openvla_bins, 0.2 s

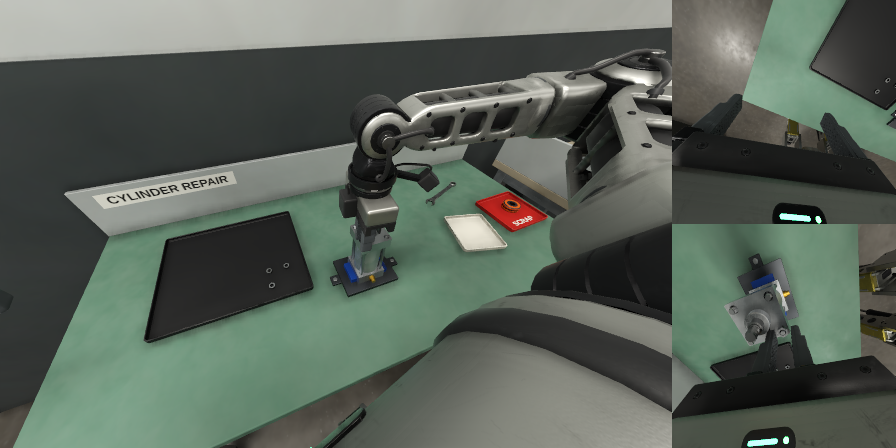R 52 29 422, 0 71 71, 24 69 -69, 20. L -409 103 211, 0 71 71, 84 -38 39, 110. Base. Head -33 45. Camera 475, 0 -71 -71

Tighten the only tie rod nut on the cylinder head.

129 129 127 128 68 68 63 128 128 128 128 128 128 255 128 128 128 128 128
